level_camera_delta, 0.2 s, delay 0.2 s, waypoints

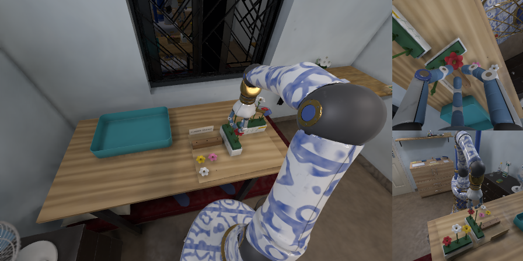R 197 510 474, 0 100 0, -80 0 -61, 20, tips 0 -19 147, 15 9 147, -15 9 147. Base. Camera 717, 0 75 66, 100 0 0

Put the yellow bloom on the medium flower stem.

R454509482500536501534t500483500i514509500m485509500 B501501500
